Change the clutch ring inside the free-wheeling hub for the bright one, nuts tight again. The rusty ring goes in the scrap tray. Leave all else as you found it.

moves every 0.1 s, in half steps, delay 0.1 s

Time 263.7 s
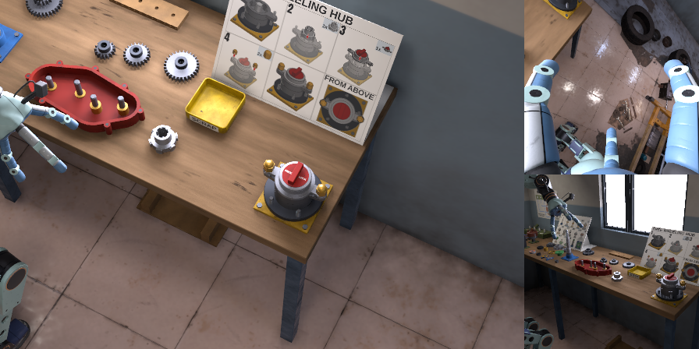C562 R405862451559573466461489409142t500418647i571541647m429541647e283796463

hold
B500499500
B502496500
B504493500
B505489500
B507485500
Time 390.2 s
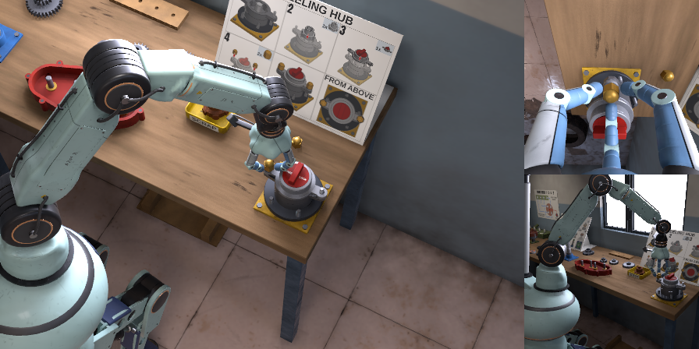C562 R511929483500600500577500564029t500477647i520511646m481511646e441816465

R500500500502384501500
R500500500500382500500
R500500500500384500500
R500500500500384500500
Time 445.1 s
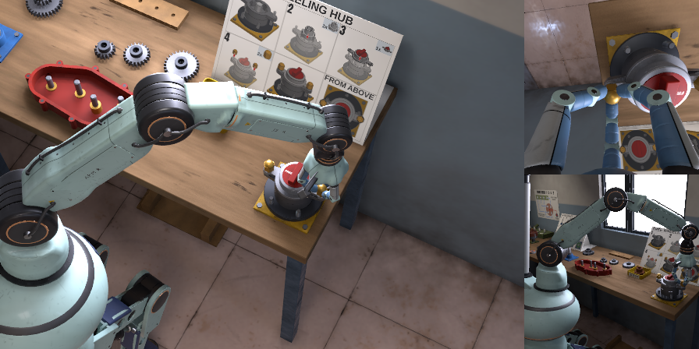C562 R540930467500600500467500595015t500485645i515507645m487508645e460832458

R499500502498620499500i469490479
R499500502498618499500i467494479m524480479
R497500503498618499500i466496479m523479479
R499498504498618499500
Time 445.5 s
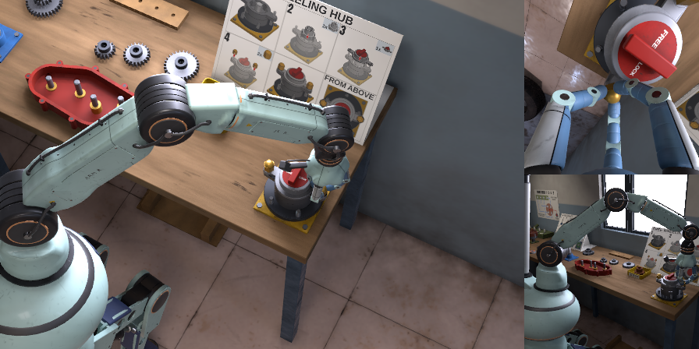C562 R540930467499600500553500585016t500485645i517502644m489510645e460833458

R500500503498620499500
R502500501498622499500i469492480m528482478
R503498500498618499500
R503498500498618499500
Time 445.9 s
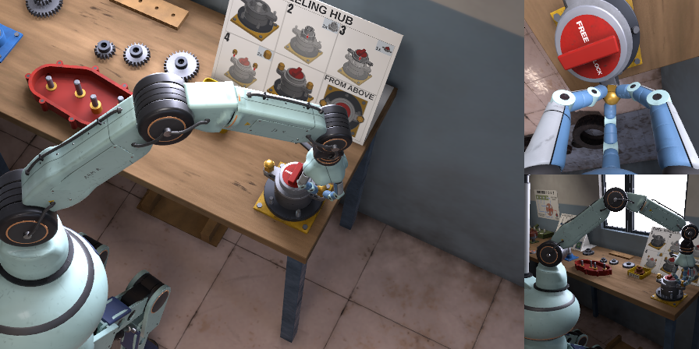C562 R539931468500600500599500512015t500485645i513507644m484506645e460832459

R501498498498618499500i472490481m530485478
R501498498500610500500
R501498498500598500500
R501498498500588500500
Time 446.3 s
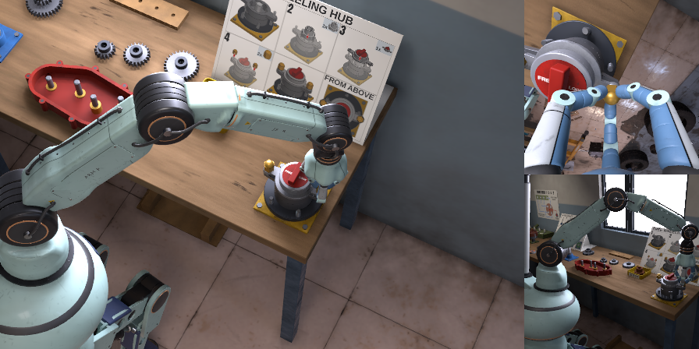C562 R540931468500600500575500434015t500485645i513507644m484507645e460833459

R501498498498576499500
R501498498498568499500i469494481m528480477
R503498500500558500500
R504498498500546500500t500521487i466497480m525477477
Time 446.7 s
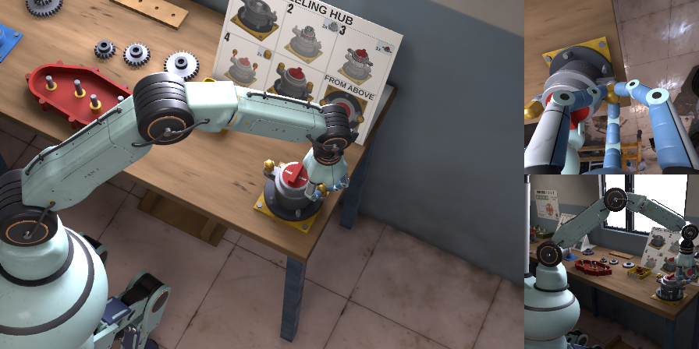C562 R539931468500600500525500403016t500485645i516503644m488511645e460832459

R504498498500536500500
R504498498498520499500i466499480m524474476
hold
Ri465500480m523472476
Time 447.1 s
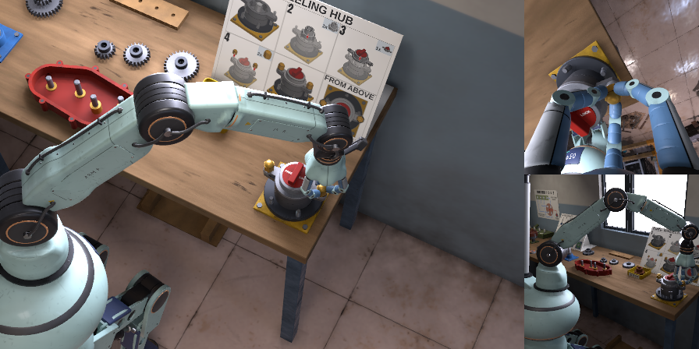C562 R539931468500600500500500400016t500485645i516503644m489513645e460833459

Rt501521487i465501480m522472477
R503498497t501516491i472499485m520479483
R503494497t500506498i491499497m507492496
R503488497t500499500i501500500m499501500
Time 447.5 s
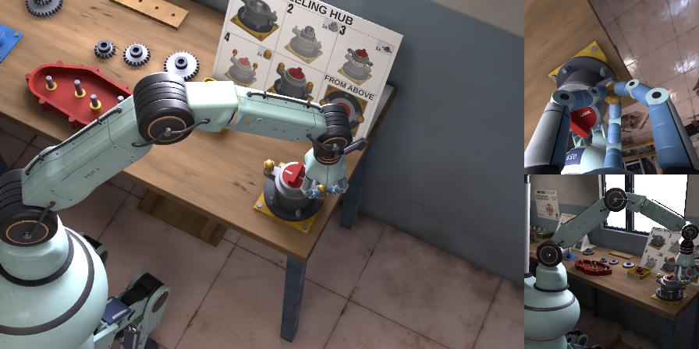C562 R539931468500600500500500400016t500485645i516503644m489513645e460833459

R503472497t500497500i502502500m497502500
R500456497501500498500t500496499i504503500m496502499
R491444498502488491500t500482501i514512502m484506501
R481432497503476481500t500481501i514513502m482506501
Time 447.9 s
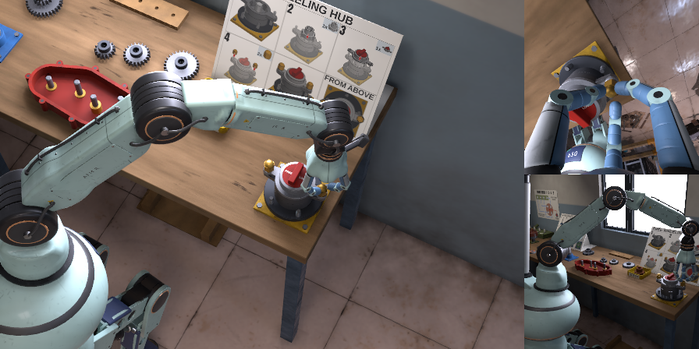C562 R540925467501600500500500400021t500482645i518504644m487514645e459830458

R463420494503468476500i511511501m485504501
R445418489500466473500i506507501m491501501
R437436487498464472500t500498500
R438456489498464472500i501502500
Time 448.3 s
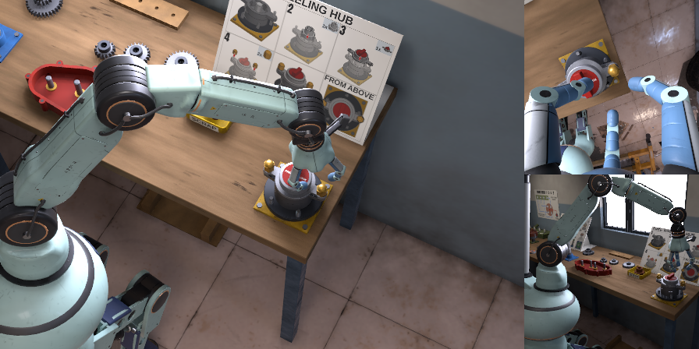C562 R533909466517598503521500402056t500463646i532517646m469519646e442814456

R454480492495468475500
R470496495496472478500t500499500
R484502497496482486500
hold
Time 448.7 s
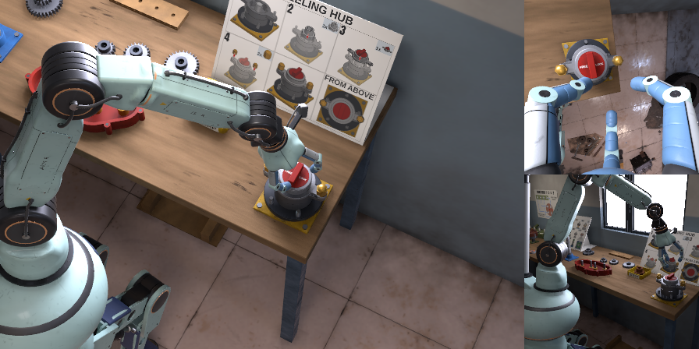C562 R523903464535593507543491410059t500463646i532519646m468519647e424804454

hold
hold
hold
hold
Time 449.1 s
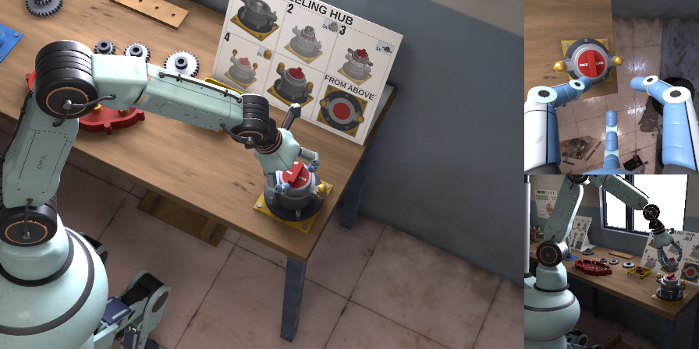C562 R523903464537593507545489411059t500462646i533519646m468519647e422803454

hold
hold
hold
hold
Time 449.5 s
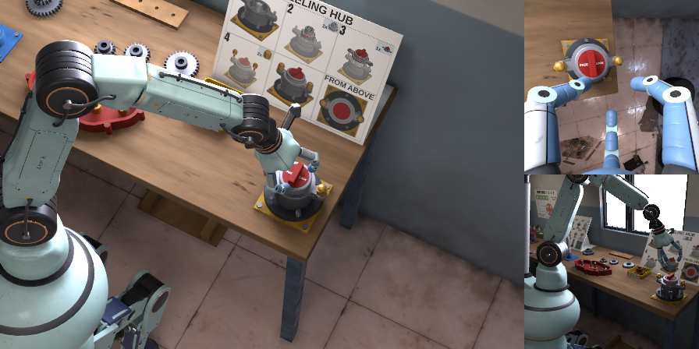C562 R523903464537593507545489411059t500462646i533519646m468519647e423803454

hold
hold
hold
hold
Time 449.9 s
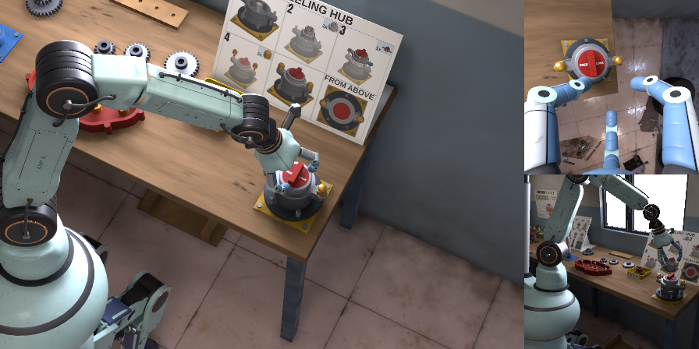C562 R523903464537593507545489411059t500462646i533519646m468519647e423803454

done
